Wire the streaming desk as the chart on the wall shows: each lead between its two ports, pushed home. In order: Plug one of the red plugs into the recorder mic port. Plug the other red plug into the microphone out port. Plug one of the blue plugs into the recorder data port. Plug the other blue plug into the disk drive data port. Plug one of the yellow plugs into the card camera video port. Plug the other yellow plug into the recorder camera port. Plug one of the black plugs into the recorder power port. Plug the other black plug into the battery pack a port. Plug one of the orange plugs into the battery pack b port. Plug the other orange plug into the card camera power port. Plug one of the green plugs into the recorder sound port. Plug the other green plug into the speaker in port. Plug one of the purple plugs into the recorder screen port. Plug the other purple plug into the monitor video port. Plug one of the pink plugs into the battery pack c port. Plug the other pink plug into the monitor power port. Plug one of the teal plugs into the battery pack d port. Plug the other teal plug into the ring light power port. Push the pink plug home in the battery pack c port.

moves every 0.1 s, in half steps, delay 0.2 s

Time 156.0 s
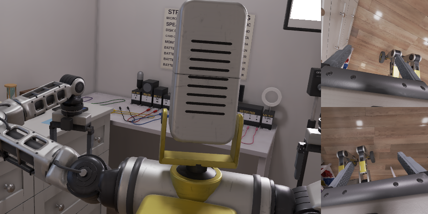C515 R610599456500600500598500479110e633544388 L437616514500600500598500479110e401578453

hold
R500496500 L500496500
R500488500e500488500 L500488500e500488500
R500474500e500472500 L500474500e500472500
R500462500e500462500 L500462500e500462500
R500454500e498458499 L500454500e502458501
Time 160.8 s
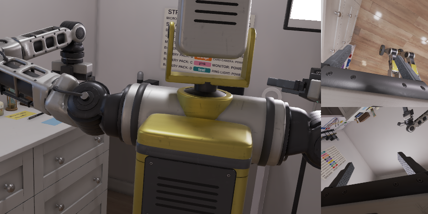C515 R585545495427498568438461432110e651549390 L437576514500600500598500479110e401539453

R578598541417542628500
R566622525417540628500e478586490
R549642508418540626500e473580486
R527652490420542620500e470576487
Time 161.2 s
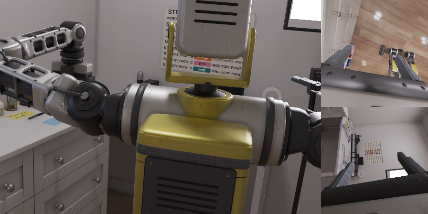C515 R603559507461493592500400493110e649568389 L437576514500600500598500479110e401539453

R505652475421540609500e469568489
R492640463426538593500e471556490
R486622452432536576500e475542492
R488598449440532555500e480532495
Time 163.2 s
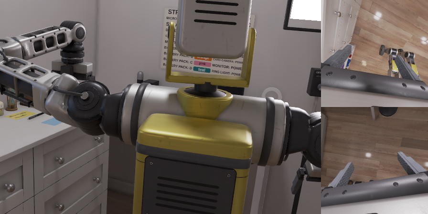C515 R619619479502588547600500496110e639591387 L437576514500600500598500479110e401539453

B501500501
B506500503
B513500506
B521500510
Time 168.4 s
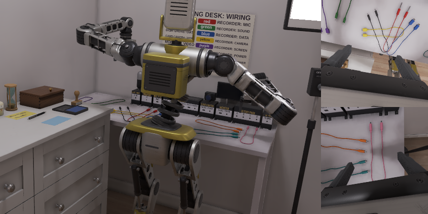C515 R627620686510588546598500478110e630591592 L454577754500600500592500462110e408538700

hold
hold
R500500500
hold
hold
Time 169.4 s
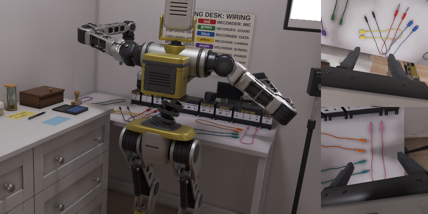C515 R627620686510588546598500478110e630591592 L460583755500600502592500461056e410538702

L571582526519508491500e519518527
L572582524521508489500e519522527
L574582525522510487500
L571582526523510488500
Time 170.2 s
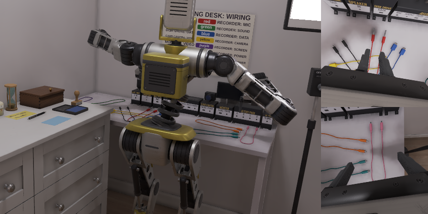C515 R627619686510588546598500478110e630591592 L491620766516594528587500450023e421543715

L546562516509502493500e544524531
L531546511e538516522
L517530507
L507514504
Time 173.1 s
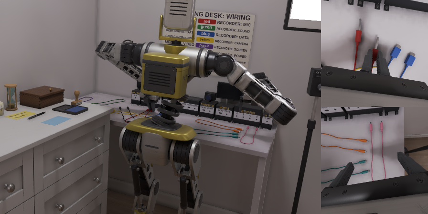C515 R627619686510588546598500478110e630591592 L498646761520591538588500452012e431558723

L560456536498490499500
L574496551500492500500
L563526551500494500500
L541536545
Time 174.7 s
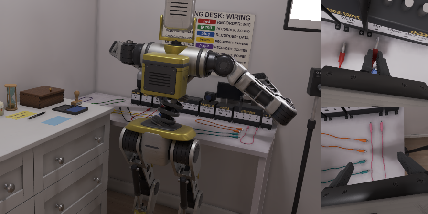C515 R627620686510588546598500478110e630591592 L516642775517591539592500461012e448557730

L496500514
L497500512501498503500
L501500510
L504500509500500500500
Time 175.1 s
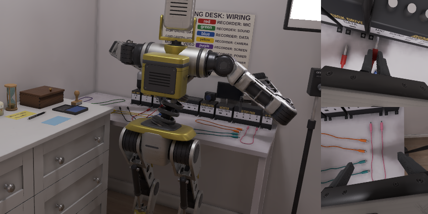C515 R627619686510588546598500478110e630591592 L515642777517591539592500461012e448557730

L505500508
L504500509
L504500509
L504500509
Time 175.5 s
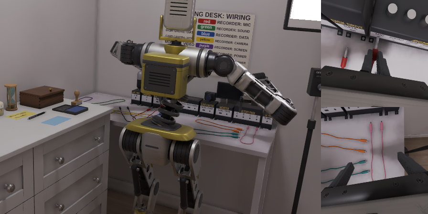C515 R627619686510588546598500478110e630591592 L515642779516591539592500461012e449558731

L505498512
L505498515
L505500515
L507500516
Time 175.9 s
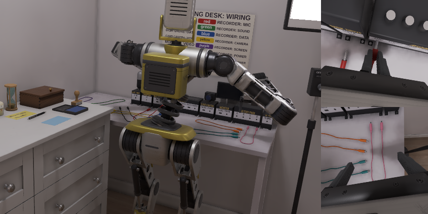C515 R627620686510588546598500478110e630591592 L516642781516591539592500461012e451558731

L506500517
L506500517
L507498520
L509498524
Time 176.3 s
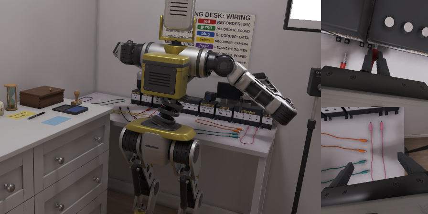C515 R627619686510588546598500478110e630591592 L517642783516591538592500461012e453559731

L510498529
L510498527
L507498520
L505498515
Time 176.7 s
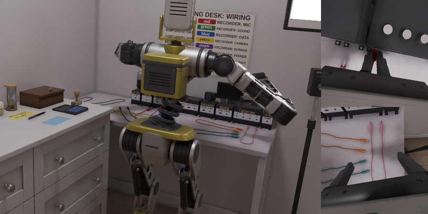C515 R627619686510588546598500478110e630591592 L518642786516591537592500461012e455559732

L504498509
L501498503
L498498499
L498498496
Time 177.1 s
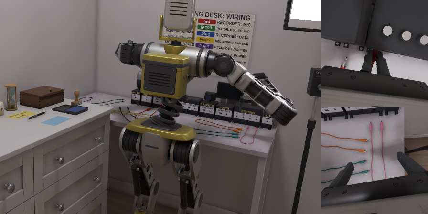C515 R627619686510588546598500478110e630591592 L518642786516591538592500461012e455559732

L497498494
hold
hold
L499500495500500500510
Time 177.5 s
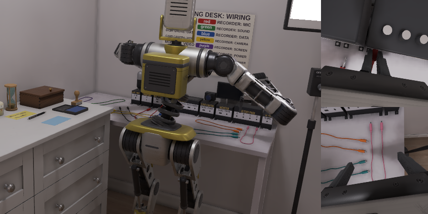C515 R627620686510588546598500478110e630591592 L518642786516590539592500461012e454559732

L497500494499500502509
hold
hold
L498496499
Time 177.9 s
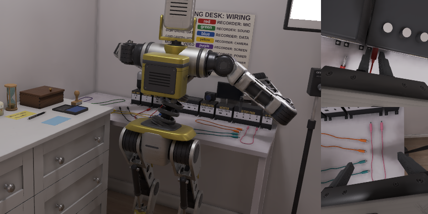C515 R627619686510588546598500478110e630591592 L518642785516591539592501461021e454559732

L494474490
L490450478500502500500e466468494
L472438469500508500503e447458487
L449444468498516499500e427466478
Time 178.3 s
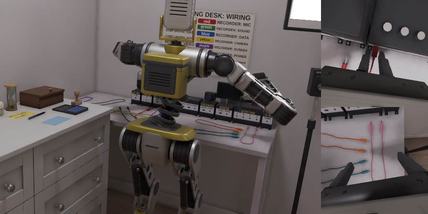C515 R627620686510588546598500478110e630591592 L517638784516591539592501461021e452558731

Re498494499 L426474475498518499500e419480468
L411508485498518499500
L421526493500512500500
L439530497500506500500
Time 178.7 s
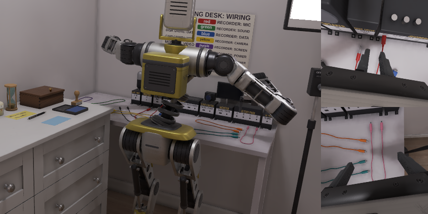C515 R627620686510588546598500478110e630591592 L504630778520591537587500451024e438551727

L463532496
L480528498
hold
L500504500
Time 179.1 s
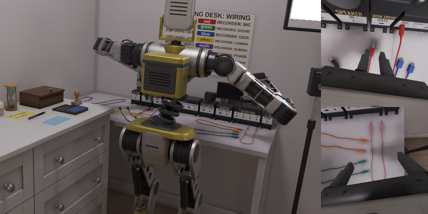C515 R627619686510588546598500478110e630591592 L493636777522591536585500447024e428553721

hold
L500500500
L499504502
L501524503
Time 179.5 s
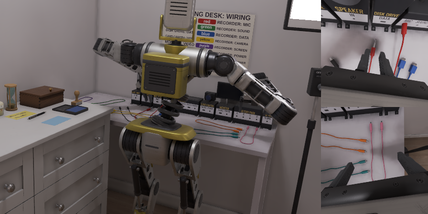C515 R627620686510588546598500478110e630591592 L493637777522591536585500447024e428554721

L504544505
L502548504500498500500
L501542503500498500500e521512512
L499532502e515508509
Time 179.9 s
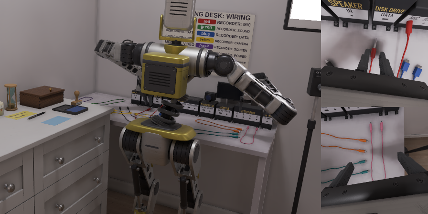C515 R627620686510588546598500478110e630591592 L493644778522591536585500447024e430556722

L500522500
L499516497
L500510500
hold
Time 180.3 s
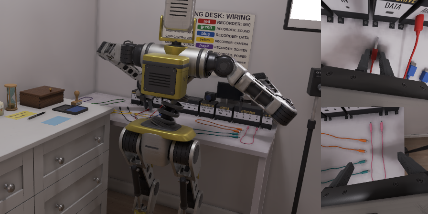C515 R627619686510588546598500478110e630591592 L493650778522591536585500448024e433559724

L500502500
L500500500500500500476
L500500500
hold
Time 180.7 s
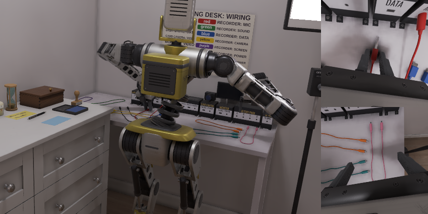C515 R627619686510588546598500478110e630591592 L493651778522591536585500448024e433560724

hold
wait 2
L485498475
L471490450
L466466447500496500500
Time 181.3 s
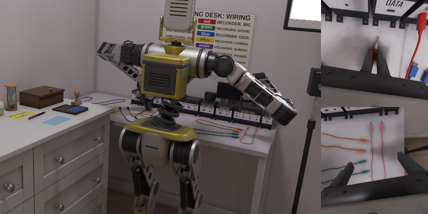C515 R627620686510588546598500478110e630591592 L493651778522591536585500448012e433560724

L472442460500492500500
L468428491499492502500
L461428523497492501500
L444450551497490501500e480476483
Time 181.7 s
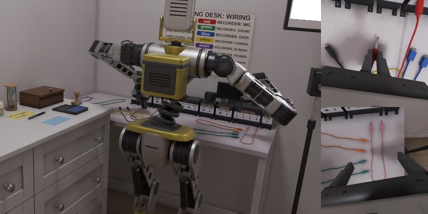C515 R627620686510588546598500478110e630591592 L487644768521591537587500451012e422557717

L429478565499490502500
L430500575500490500500
L438516577500492500500
L462528573500494500500
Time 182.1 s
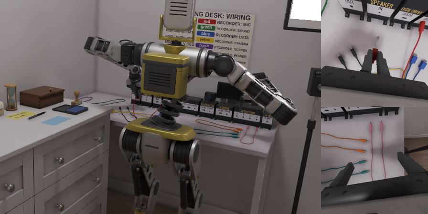C515 R627619686510588546598500478110e630591592 L475633777518591537590500457012e417552713

L484536558
L498532538
L505524524
L503512511
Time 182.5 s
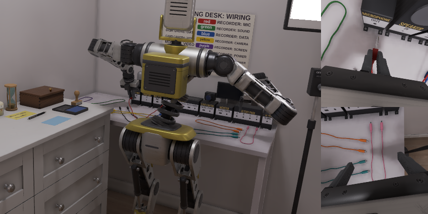C515 R627620686510588546598500478110e630591592 L466639792516591537592500461012e423555717

L502504504
hold
hold
L494500506
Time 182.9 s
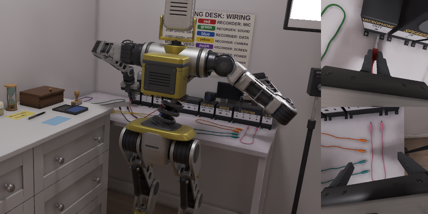C515 R627620686510588546598500478110e630591592 L467642795516591537592500461012e426557720

L493500512
L495500513
L498500511
L501498510
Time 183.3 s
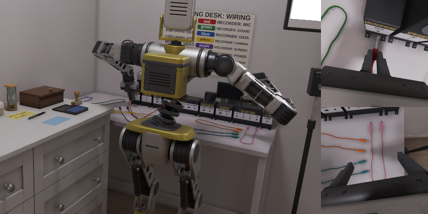C515 R627619686510588546598500478110e630591592 L466642797516591537592500461012e427558720

L504498509
L504500509
L502500508
L502500508
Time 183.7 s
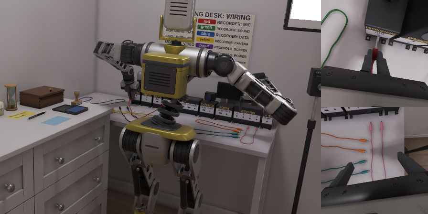C515 R627620686510588546598500478110e630591592 L466642799516591537592500461012e428558721

L506500510
L507500511
L505500512
L506500513
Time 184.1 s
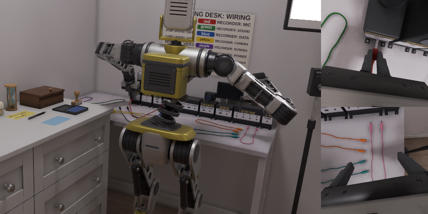C515 R627620686510588546598500478110e630591592 L467642801516591537592500461012e430559722

L507500516e519498511
L508500518
L508500518
L508500518
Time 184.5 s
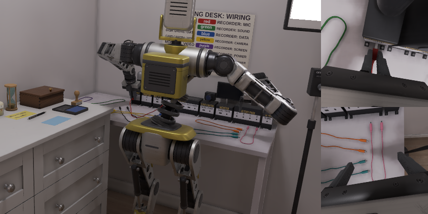C515 R627619686510588546598500478110e630591592 L468642804516591537592500461012e433560724

L510500522
L511500528
L511500528
hold
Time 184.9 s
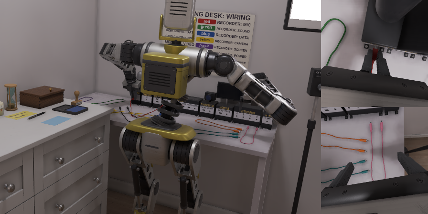C515 R627619686510588546598500479110e630591592 L469642806516592536592500461012e436560725

hold
L502500508
L502500501
L499500497
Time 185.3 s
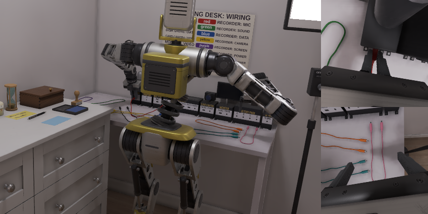C515 R627619686510588546598500478110e630591592 L469642807516592536592500461012e438561726

L499500495503500499500
hold
hold
L499500495500500500510
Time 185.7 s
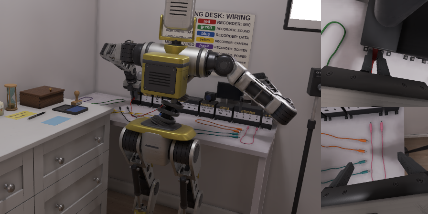C515 R627620686510588546598500478110e630591592 L469642807516591538592500461012e436561725

L499500495500500500509
L498498496
hold
L498496499
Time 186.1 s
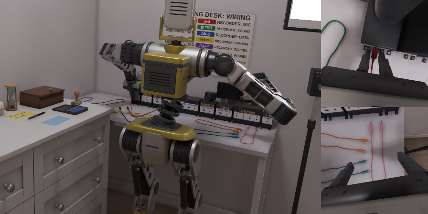C515 R627619686510588546598500478110e630591592 L469642806516591538592501461021e436560725

L494472490
L494448475500504500507
L505440456500510500500
L523446442498516499500
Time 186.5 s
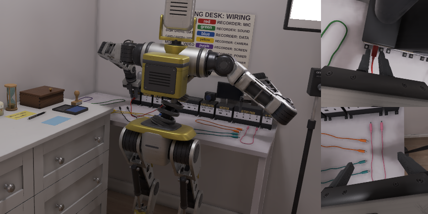C515 R627620686510588546598500478110e630591592 L468638804516591538592501461021e433559724

L550468432498518499500e468476479
L571490428500520500500e485484491
L580504427500522500500e495494497
L580508427500524500500e504500500
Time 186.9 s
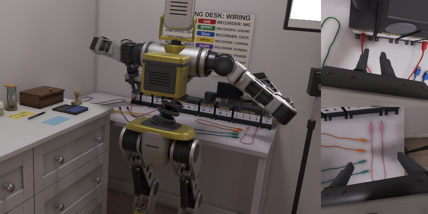C515 R627619686510588546598500478110e630590592 L475629791521591536587500450028e424552718

L582508428498524499500e510496506
L581508430498522499500e516496512
L581514430500522500500
L579516433501520498500
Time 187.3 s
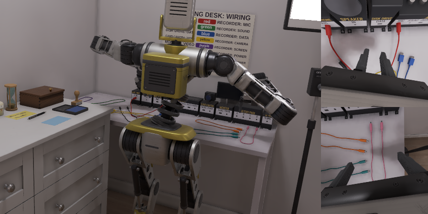C515 R627620686510588546598500478110e630591592 L493630775527591532577500436028e424551719

L568520440499512497500
L554520453498506499500
L534520469
L519520483500502500500
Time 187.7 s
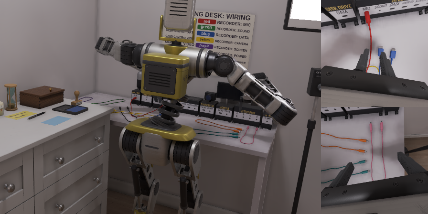C515 R627619686510588546598500478110e630591592 L509634761531591529569500427028e430552722

L509514493
hold
L500500500
hold
